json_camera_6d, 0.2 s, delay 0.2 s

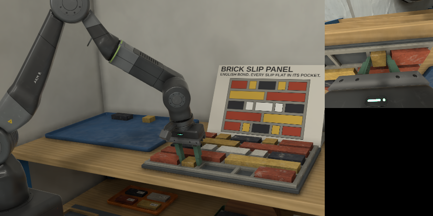R 85 157 1131, 21 87 45, -86 -5 51, 46. Base. Camera 440, -6 -97 -22
{"arm": {"position": [0.085, 0.157, 1.131], "rotation": [-0.468, 0.491, -0.735, -0.858, -0.055, 0.511], "gripper": 0.046}, "base": [0.000, 0.000, 0.000]}

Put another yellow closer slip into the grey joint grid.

{"arm": {"position": [0.084, 0.146, 1.129], "rotation": [-0.469, 0.492, -0.734, -0.858, -0.056, 0.511], "gripper": 0.046}, "base": [0.000, 0.000, 0.000]}
